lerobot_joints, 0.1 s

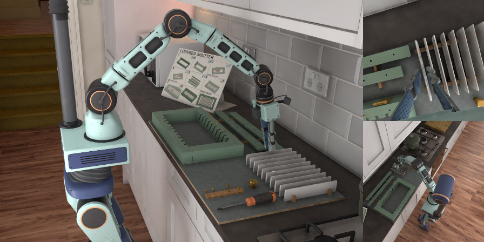R joints 13 41 -3 85 7 42 -20, 631 -148 82, 20 0 -98, 0 -100 0, 19. Torso joints 423. Base. Camera -135 -1335 712, 30 88 -36, 95 -32 1
{"j1.pos": 12.8, "j2.pos": 41.1, "j3.pos": -3.5, "j4.pos": 85.4, "j5.pos": 7.5, "j6.pos": 42.4, "j7.pos": -20.1, "grip.pos": 14, "t1.pos": 423.2, "forward.pos": 0.0, "left.pos": 0.0, "turn_left.pos": 0.0}

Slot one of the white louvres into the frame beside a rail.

{"j1.pos": 12.3, "j2.pos": 41.5, "j3.pos": -4.1, "j4.pos": 85.3, "j5.pos": 8.1, "j6.pos": 42.1, "j7.pos": -20.5, "grip.pos": 14, "t1.pos": 423.1, "forward.pos": 0.0, "left.pos": -0.2, "turn_left.pos": 0.0}
